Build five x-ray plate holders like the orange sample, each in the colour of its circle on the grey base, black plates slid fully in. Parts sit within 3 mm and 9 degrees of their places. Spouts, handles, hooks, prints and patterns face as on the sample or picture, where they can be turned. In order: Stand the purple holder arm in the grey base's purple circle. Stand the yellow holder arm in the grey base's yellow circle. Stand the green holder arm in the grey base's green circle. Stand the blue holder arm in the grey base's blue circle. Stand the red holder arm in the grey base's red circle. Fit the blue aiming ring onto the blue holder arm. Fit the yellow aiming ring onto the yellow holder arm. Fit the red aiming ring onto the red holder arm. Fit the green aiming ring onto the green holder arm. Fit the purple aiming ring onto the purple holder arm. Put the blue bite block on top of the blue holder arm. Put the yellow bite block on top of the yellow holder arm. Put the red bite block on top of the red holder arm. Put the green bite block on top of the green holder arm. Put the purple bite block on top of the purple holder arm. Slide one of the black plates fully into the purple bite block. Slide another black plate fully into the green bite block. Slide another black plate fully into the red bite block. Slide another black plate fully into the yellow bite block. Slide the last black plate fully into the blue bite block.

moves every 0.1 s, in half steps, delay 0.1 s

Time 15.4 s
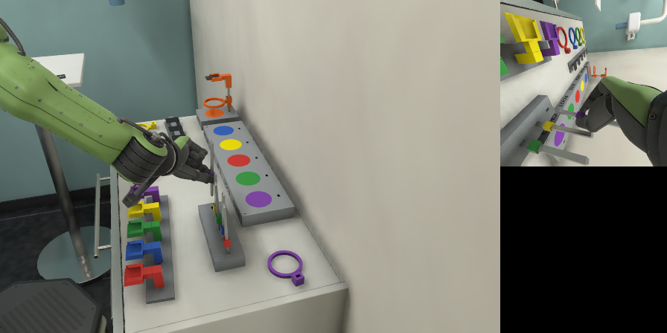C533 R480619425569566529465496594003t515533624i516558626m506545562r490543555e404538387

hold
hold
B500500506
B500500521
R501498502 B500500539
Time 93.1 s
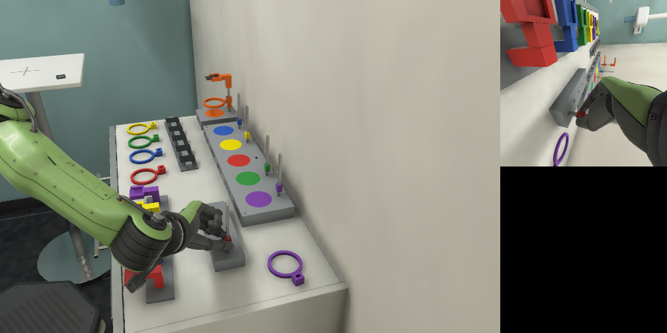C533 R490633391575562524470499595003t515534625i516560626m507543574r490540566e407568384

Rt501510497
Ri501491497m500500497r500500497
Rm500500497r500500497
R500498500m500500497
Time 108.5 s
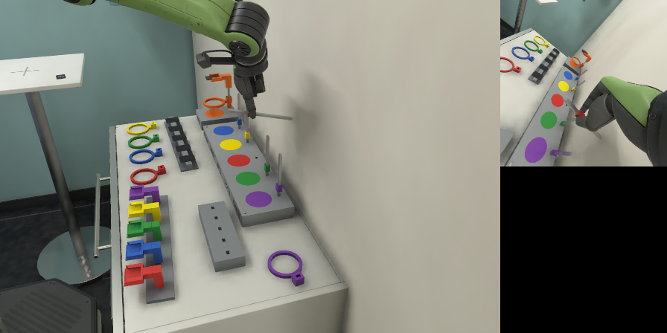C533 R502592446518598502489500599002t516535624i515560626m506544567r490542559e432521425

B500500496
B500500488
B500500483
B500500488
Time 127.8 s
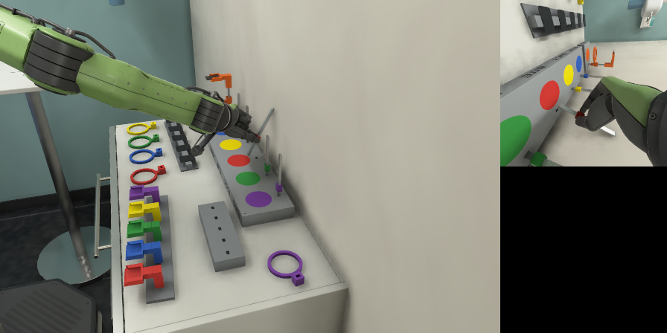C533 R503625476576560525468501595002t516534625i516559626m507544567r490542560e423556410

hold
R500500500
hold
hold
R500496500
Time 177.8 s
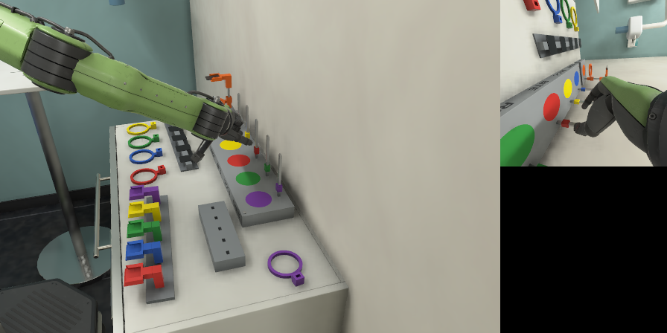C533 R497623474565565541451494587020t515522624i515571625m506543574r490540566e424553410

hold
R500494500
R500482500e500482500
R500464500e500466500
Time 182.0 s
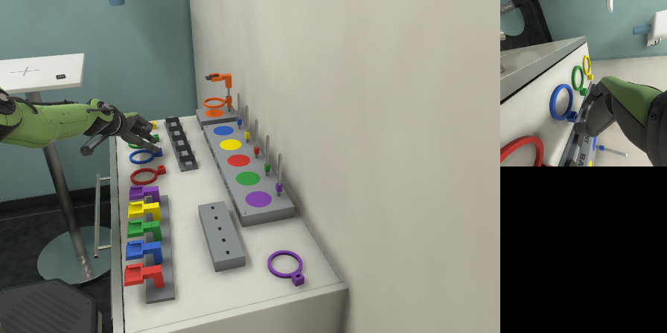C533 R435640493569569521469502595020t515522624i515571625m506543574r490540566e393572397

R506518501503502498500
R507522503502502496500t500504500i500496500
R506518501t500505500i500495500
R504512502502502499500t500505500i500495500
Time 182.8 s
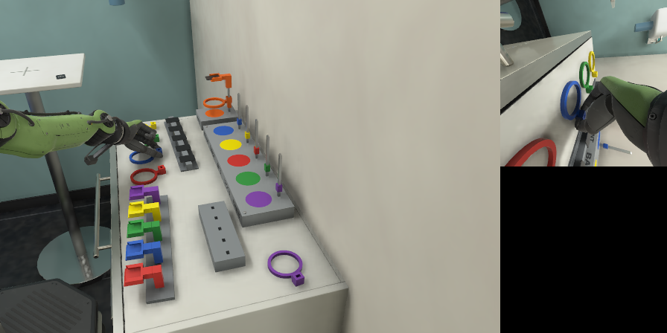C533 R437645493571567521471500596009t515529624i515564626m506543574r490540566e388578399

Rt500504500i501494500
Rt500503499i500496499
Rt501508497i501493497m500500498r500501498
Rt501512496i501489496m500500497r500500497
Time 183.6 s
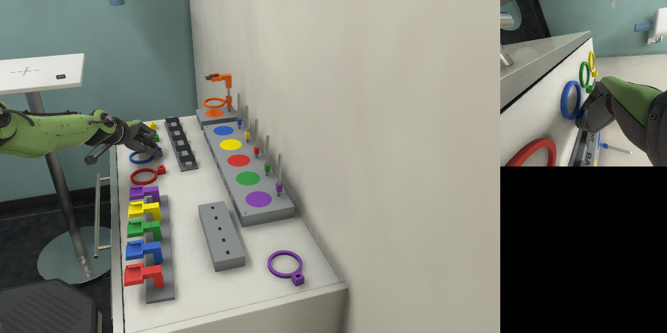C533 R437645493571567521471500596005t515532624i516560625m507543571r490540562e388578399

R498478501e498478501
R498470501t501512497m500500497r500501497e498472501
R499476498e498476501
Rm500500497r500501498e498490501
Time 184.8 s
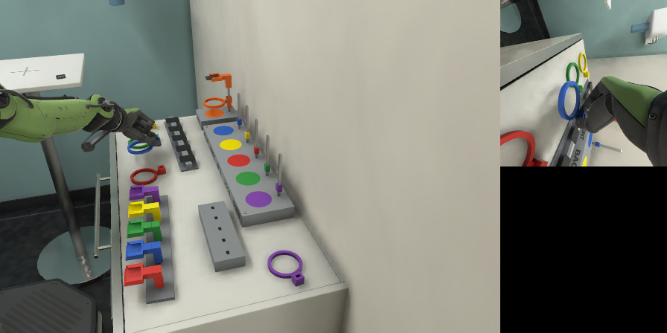C533 R437636493570568520471502596005t515532624i516560625m507545564r490542556e391569398

R500480503
hold
hold
R500500500
B500500501
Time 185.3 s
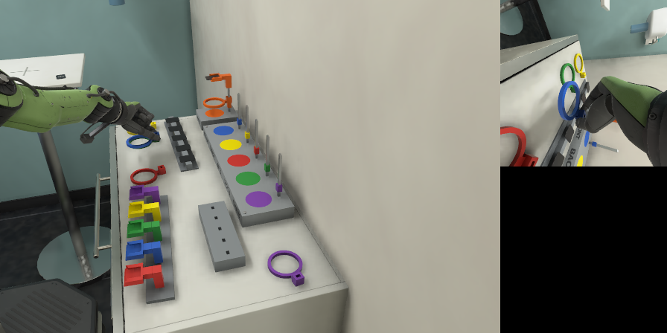C533 R437632493569569520470503595005t515532624i516560625m507545564r490542556e396565397

B500500511
B500500528
B500500545
R498500504 B500500555
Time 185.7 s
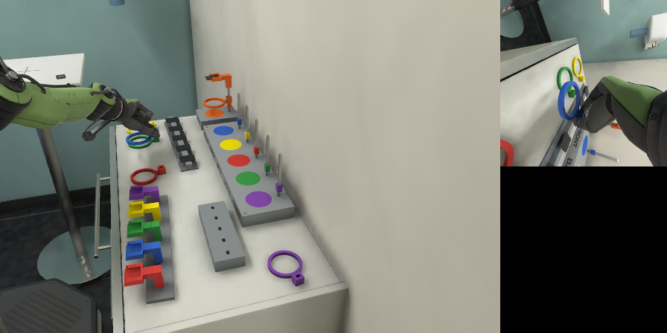C533 R435632500568569524465503594005t515532624i516560625m507545564r490542556e398564401

B500500557
B500500550
R500498500 B500500535
B500500516
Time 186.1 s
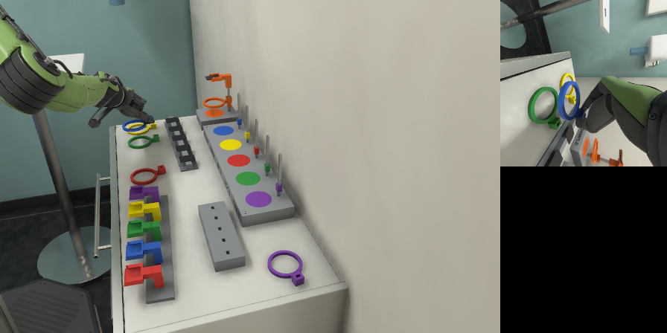C533 R426632520564569534451503587005t515532624i516560625m507545564r490542556e406565416

R500500497
hold
R500500500
hold
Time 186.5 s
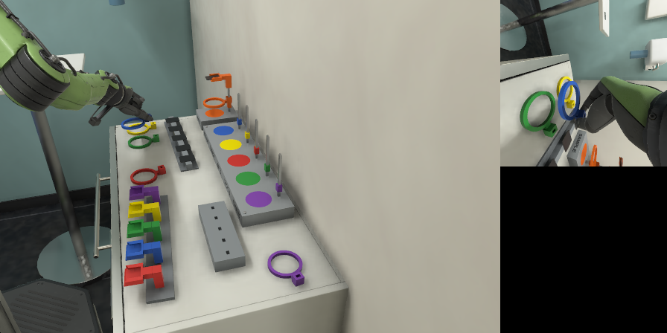C533 R425632521563569535449503586005t515532624i516560625m507545564r490542556e407564419

hold
hold
R519490499498498497500t502512497m500500499r500501499
R542480497494494495500
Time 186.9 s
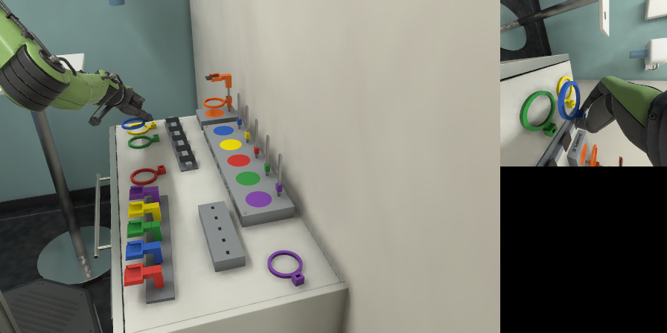C533 R425632521563569535449503586005t515532624i516560625m507545564r490542556e407565419

R564474497489494491500
R579468498486494488500
R587464498485494489500
R588464500485496489500
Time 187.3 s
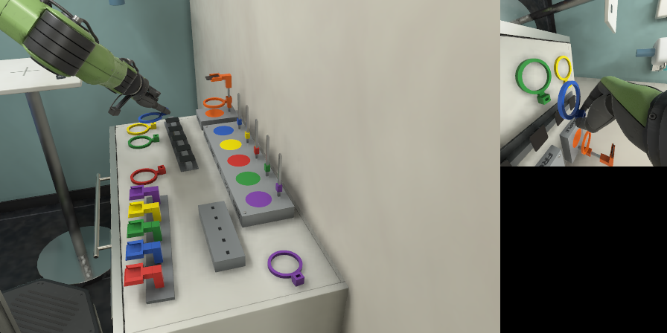C533 R441625521566567532446514583005t516532624i516560625m507545563r490543556e420550424

R586464501485500489500
R587466503488502489500
R589468502490506492500
R592466502495512496500
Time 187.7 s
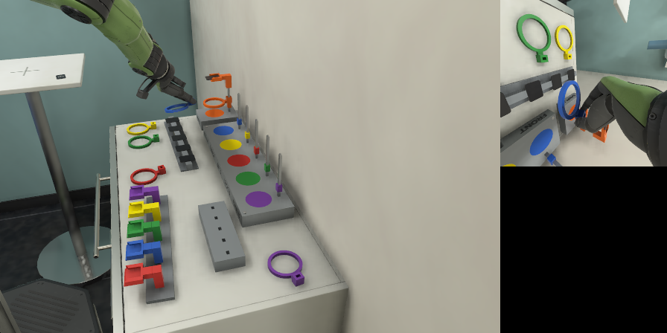C533 R463617521572565524448527581005t516532624i516560625m507545563r490543556e433528438

R592464502500516500500
R592464499505518504500
R590462496510520508500
R585462492516520509500
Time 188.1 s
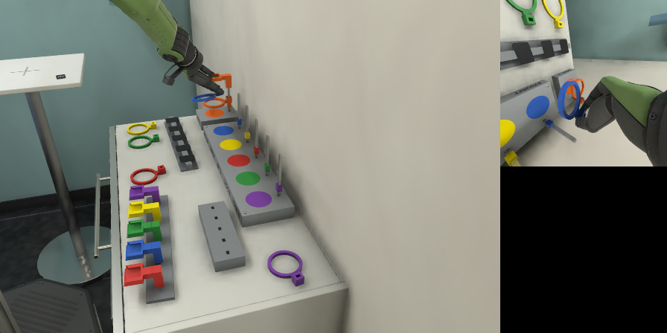C533 R480610521573566518457525587005t516532624i516560625m507545563r490543556e435521444

R561476489518520509500
R534492486518518509500
R515504490517514507500
R504508495516510506500
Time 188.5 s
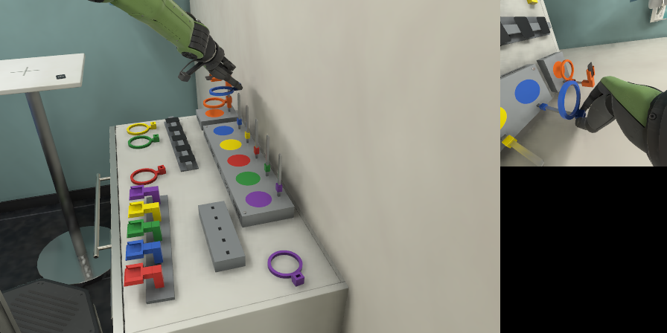C533 R492607518570569516468510594005t516532624i516560625m507545563r490543556e434523442

R499508498509506503500
hold
hold
hold
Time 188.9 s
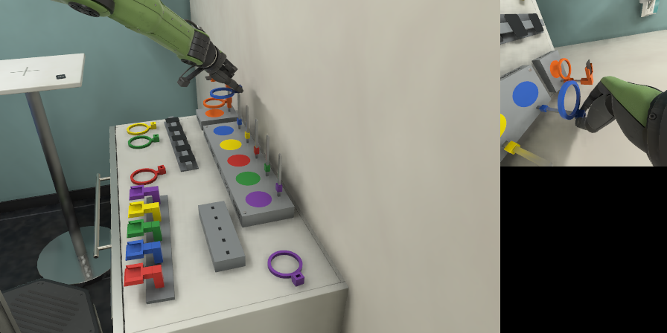C533 R492608518569570518471504596005t516532624i516560625m507545563r490543556e433529439

R498498501
hold
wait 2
R500502500503500500500
R500504500506500501500
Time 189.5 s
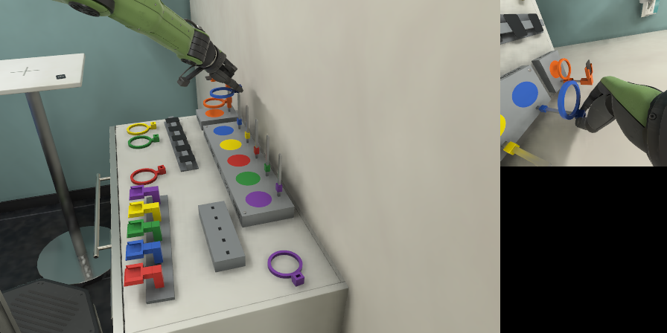C533 R492608518569570518471504596005t516532624i516560625m507545563r490543556e433529439

R500506500507502500500
R500508500506502498500
R500508500506502498500
R503510500506504498500
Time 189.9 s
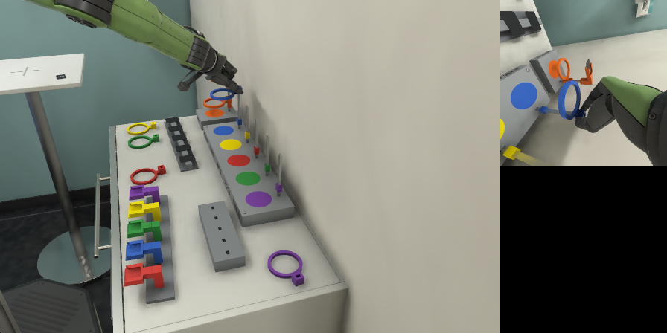C533 R492609518570569521473499596005t516532624i516560625m507545563r490543556e431535437

R503510500506502498500
R502512499505500497500
R500514500
R497514500500498497500
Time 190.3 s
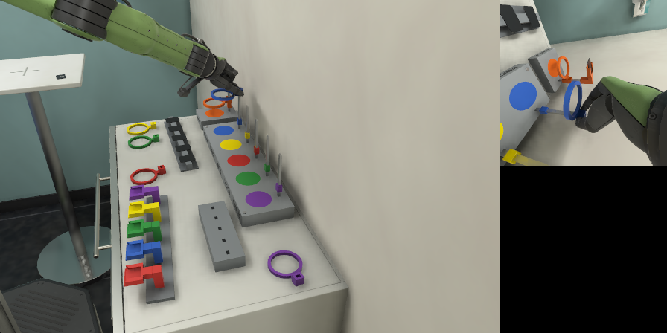C533 R493611518571566523474496596005t515532624i516560625m507545563r490543556e430539436

R497510500
R499508498499498498500
R499506498
hold
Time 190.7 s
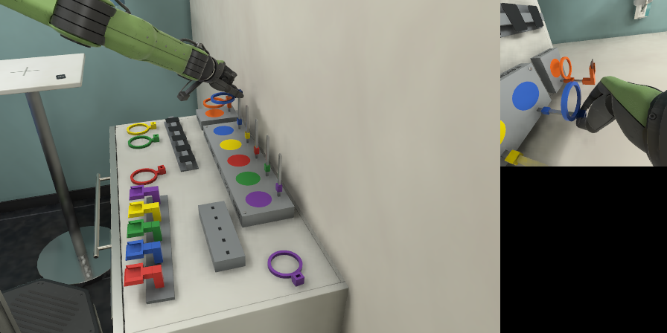C533 R492612518572565523472496596005t514532624i516560625m507545563r490543556e429542435

hold
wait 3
R499508498t504512496i501490497
R499520498e500518500
R500536500e500534500
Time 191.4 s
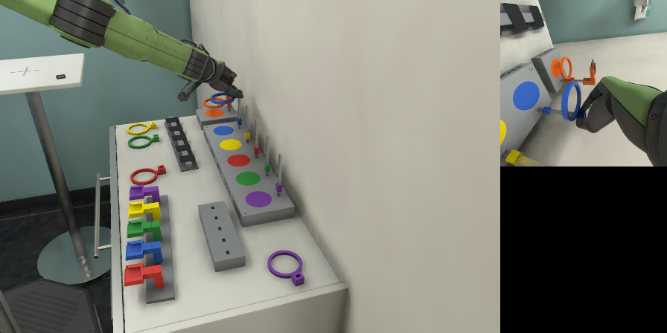C533 R492613518572565523472496596005t514533624i516560625m507545563r490543556e428542435

R502552499e499550498
R502558499e495558496
R502558499e493558497
R500552500e497550500
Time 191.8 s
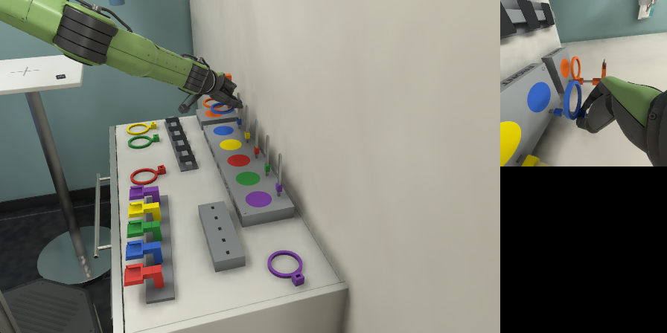C533 R492622518572565524472496596005t514533624i515561625m507545563r490543556e428552435

R501540502e504532502
R501522502
R500508500
hold
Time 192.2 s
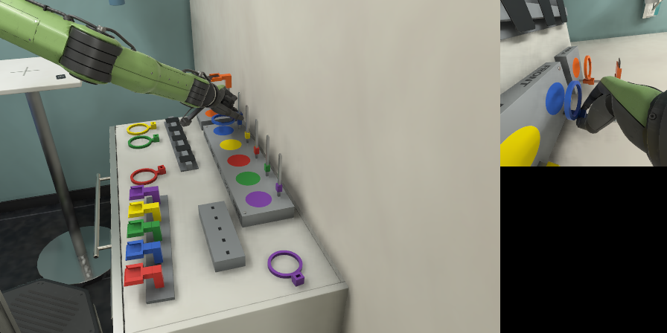C533 R492629518572565523472496596005t514533624i515561625m507545563r490543556e429559435

hold
hold
Rt503507498i501493498
R499504498498498501500t500501500i500499500
Rt500499500i500501500
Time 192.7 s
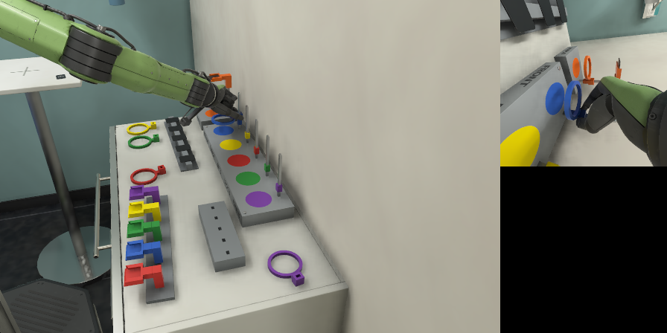C533 R492629518572565523472496596005t514532624i515561625m507545563r490543556e428559435

R499502498498496501500t501498500i500502500
R497496500498492501500t501497500i500503500
R495490496494486502500t501494500i500507500m500500502r500499502
R491486494491478504500t500493500i500507500r500499505
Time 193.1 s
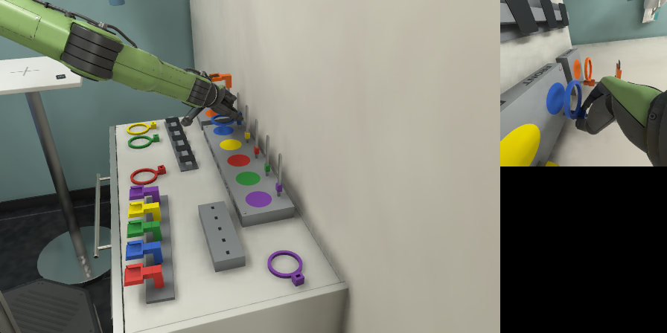C533 R491629518571566526467498595010t515529624i515564626m507545563r490543556e429557435

R487482495489472505500m500498507r500499505
R482480495489470508500m500498508r500499505
R479480495489470512500m500499507r500499505
R475480493494474519500m499501504r500499504
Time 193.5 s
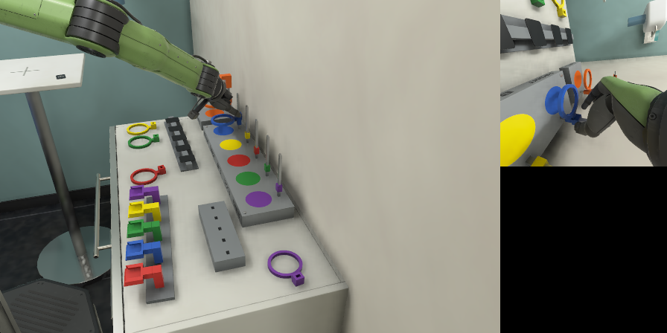C533 R488626517561571534449503586018t515523624i515570626m507542571r490541562e432547438

R472480491499476523500r500499503
R469478490503478525500m500501502
R466478487504478527500
R463478485503480529500
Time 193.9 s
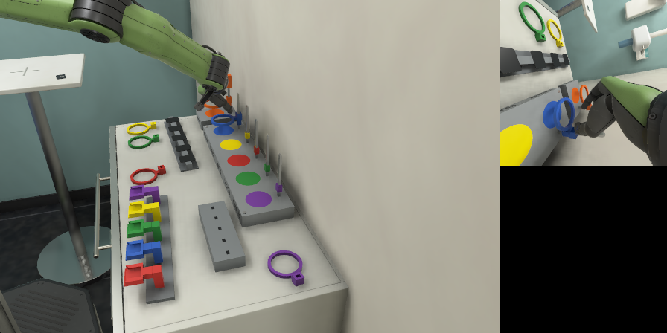C533 R481622516541580543434493575019t514523624i515571626m506544574r490540566e434541441

R461476483503482529500
R461474483505482528500
R459472483506482530500
R456472482508484529500
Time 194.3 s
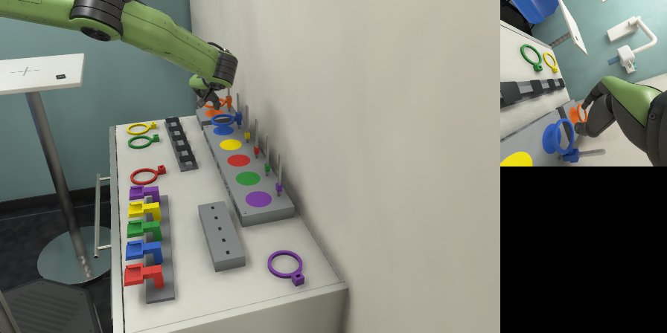C533 R472616512517585550428476565019t514523624i515571626m507544574r490540566e434541442

R457474481508484529500
R464480484507488524500
R470484489505492518500
R484490494504494509500
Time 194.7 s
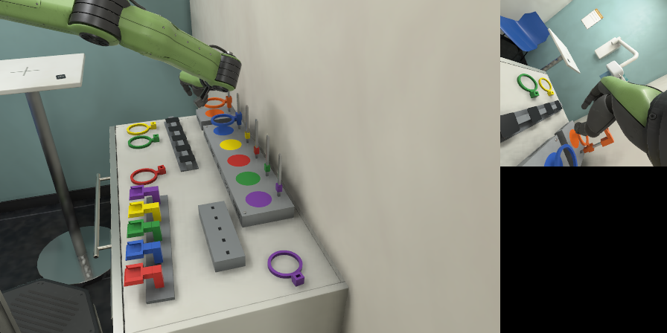C533 R463612509495583555428459556019t514523624i515571626m507544574r490540566e434542441

R493496497502498503500
hold
hold
B500500501
B500500507
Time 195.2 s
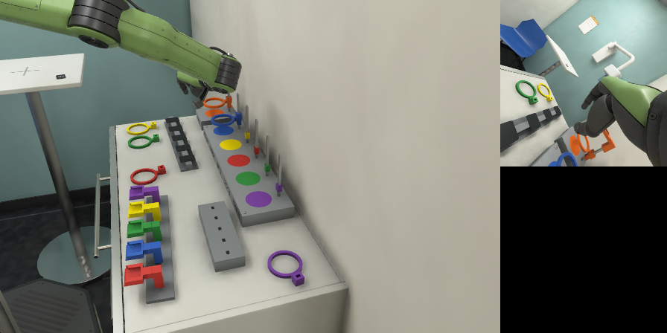C533 R461611508491582556428455554019t514523624i515571626m507544574r490540566e434543440

B500500519
R500500503 B500500534
R499500506 B500500547
B500500557
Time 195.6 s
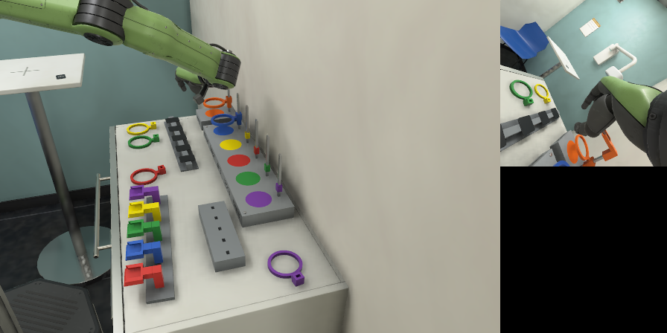C533 R459611516488582556426455550019t514523624i515571626m507544574r490540566e434543447

R497500502 B500500565
B500500571
R498498501 B500500574
B500500574
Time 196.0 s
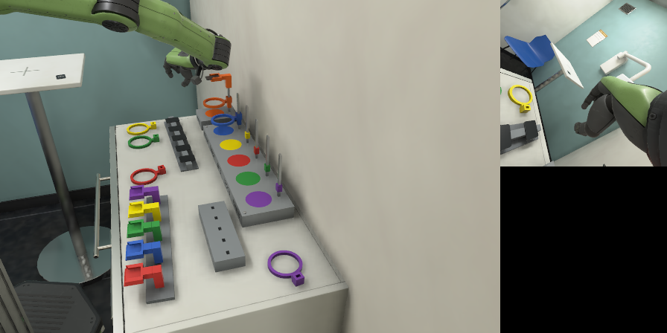C533 R442611548476582552417455533019t514523624i515571626m507544574r490540566e433543479

R498500501 B500500572
B500500568
B500500561
B500500551
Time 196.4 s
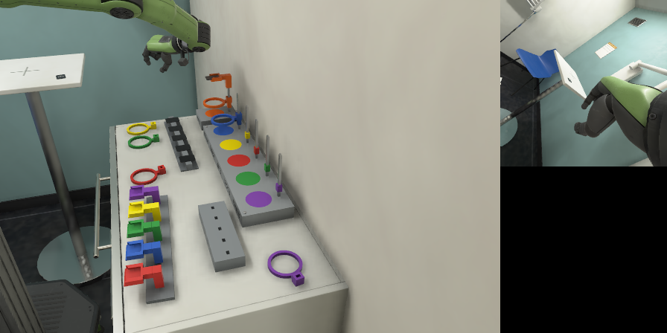C533 R422611573467582546412456516019t514523624i515571626m507544574r490540566e428543499

B500500539
R503500498 B500500526
B500500513
R503500498 B496500503
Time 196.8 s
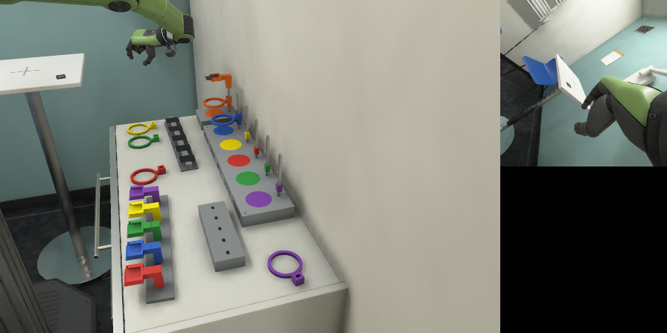C533 R406611587462582542410456505019t514523624i515571626m507544574r490540566e421543515

B486500499
R502498496 B472500499
B460500499
B450500500
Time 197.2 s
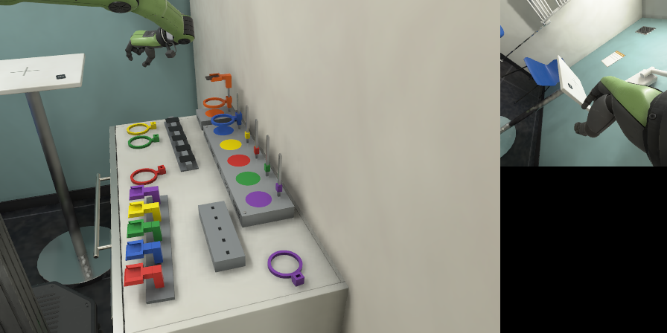C533 R408611582462583541410456505019t514523624i515571626m507544574r490540566e423543509

B443500500
B439500500
B438500500
B438500500
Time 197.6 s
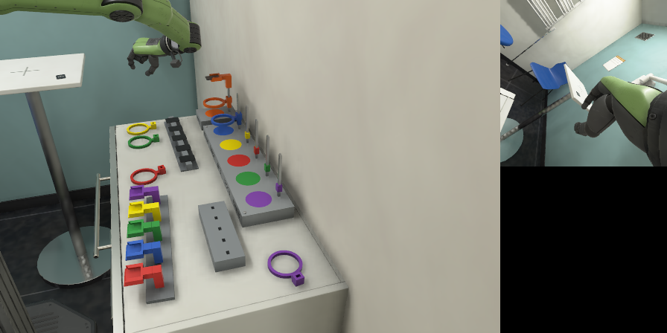C533 R417611555461582542410456505019t514523624i515571626m507544574r490540566e433543480

B442500500
B450500500
B460500500
B472500500
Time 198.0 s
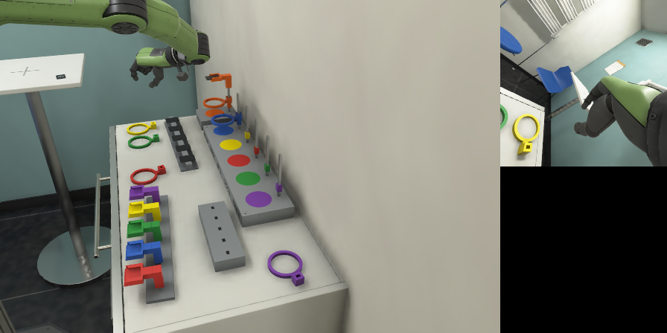C533 R424610533461582542411456505019t514523624i515571626m507544574r490540566e438543462

B484500500
hold
hold
B501500499
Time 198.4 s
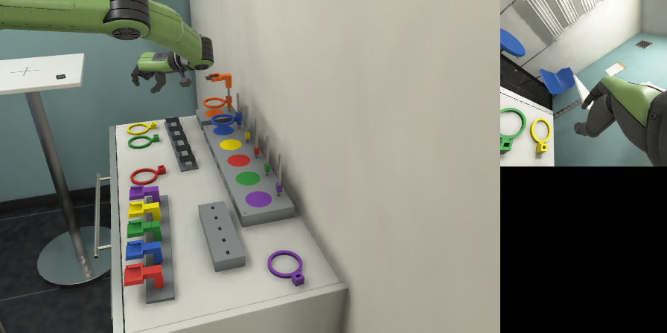C533 R426610526461582542411456505019t514523624i515571626m507544574r490540566e441543454

hold
hold
hold
hold
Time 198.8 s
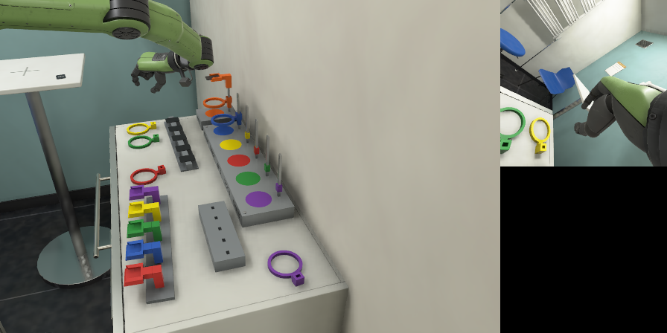C533 R426611526461582542411456505019t514523624i515571626m507544574r490540566e441543454

hold
R495508513498506497500
R492518523496512491500
R488526532495518486500
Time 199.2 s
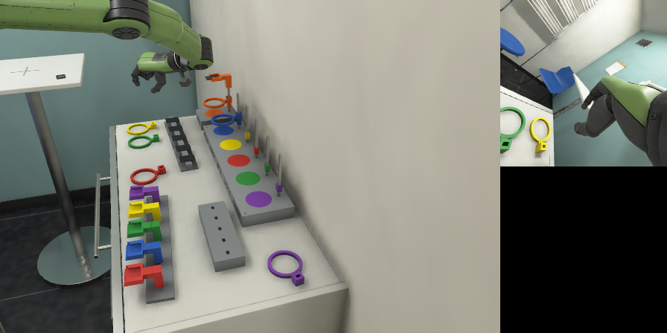C533 R426612528465583542410457508019t514523624i515571626m507544574r490540566e441543455

R486530539493524483500
R484532540495526482500
R486530536495526482500
R488526532496526483500
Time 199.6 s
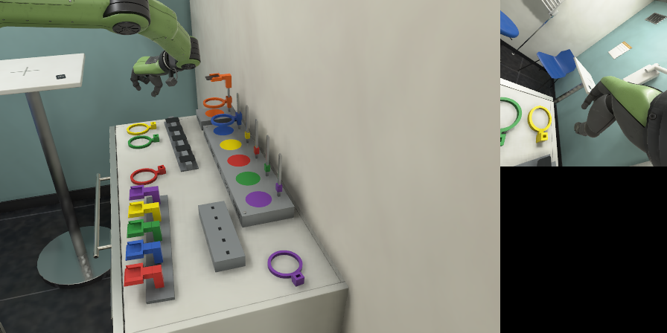C533 R423618535480588543408468523019t514523624i515571626m507544574r490540566e441541456

R491524528497526482500
R491522526497526482500
R492520523499526484500
R492516520499526484500
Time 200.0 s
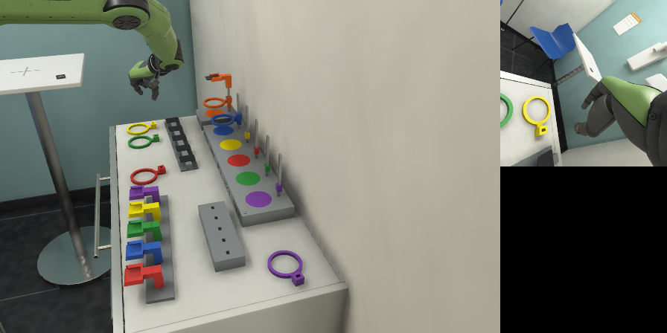C533 R422624541500591542411481542019t514523624i515571626m507544574r490540566e440539457

R494514516500526483500
R494512512500526483500
R496508508501526484500
R496504505502526486500
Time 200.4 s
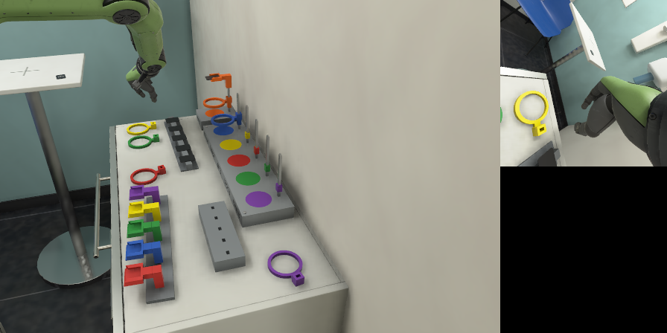C533 R421627545519590540419491559019t514523624i515571626m507544574r490540566e440537459

R497502502504526485500
R496498498503524483500
R498494494504524485500
R499492491506526484500
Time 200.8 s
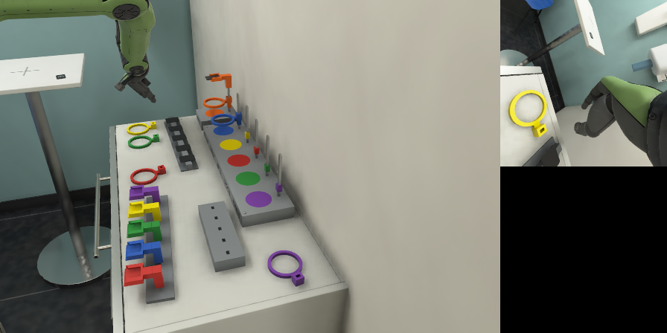C533 R421627545536586536431499573019t514523624i515571626m507544574r490540566e439535461

R499490488507526485500
R500486486507524485500
R500480483509524484500
R500478478509524484500
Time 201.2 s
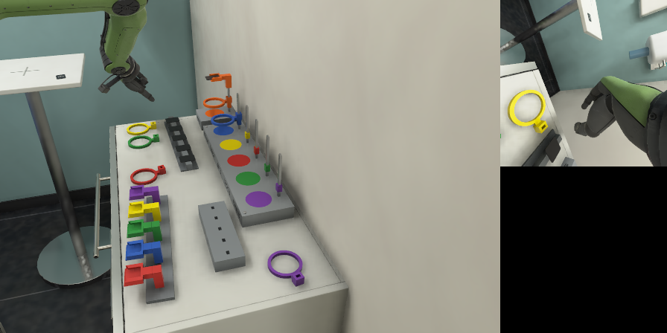C533 R422625542552579532446502584019t514523624i515571626m507544574r490540566e438533462

R502474474509524484500
R502472472509524484500
R502470472510522486500
R502472474509518489500
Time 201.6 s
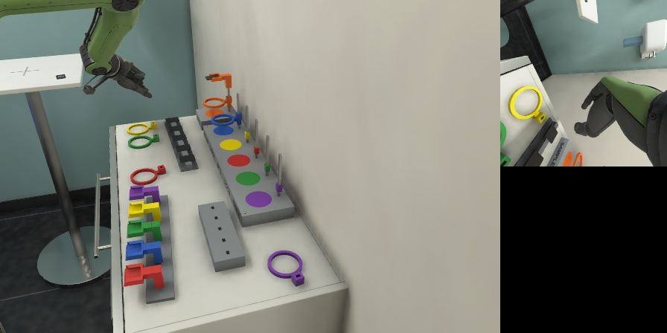C533 R423619537566570526463501593019t514523624i515571626m507544574r490540566e437532464

R501478477508514490500
R501486487504508492500
hold
hold
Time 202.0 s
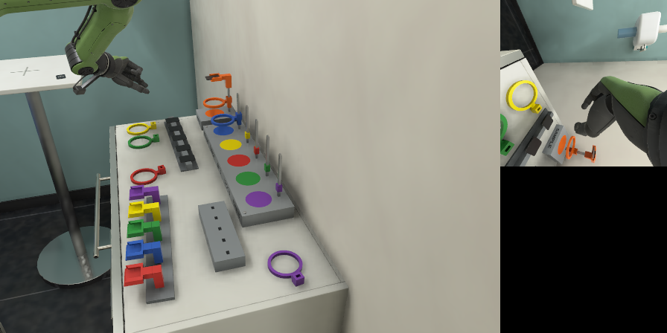C533 R423614532573564523472497596019t514523624i515571626m507544574r490540566e437530466

hold
hold
hold
R500502500
